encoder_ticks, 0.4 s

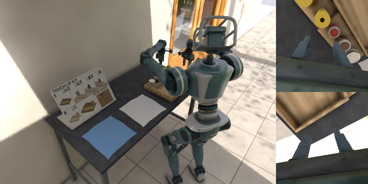R joints 79 40 -73 102 -96 102 -38, 461 -170 140, 0 0 -100, 99 14 0, 53. L joints 95 12 -95 66 96 -88 118, 551 42 141, 1 0 -100, -90 44 -1, 53. Torso joints 375. Base. Camera -801 798 1014, 74 -30 -60, -38 -93 -1
2949,2504,1221,3205,955,3204,1613,53,3128,2182,970,2796,3138,1044,3387,53,375,0,0,2048

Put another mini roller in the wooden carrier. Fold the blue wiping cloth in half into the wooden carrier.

2981,2417,1180,3167,965,3190,1795,53,3130,2258,965,2812,3138,1044,3299,53,374,0,0,2048
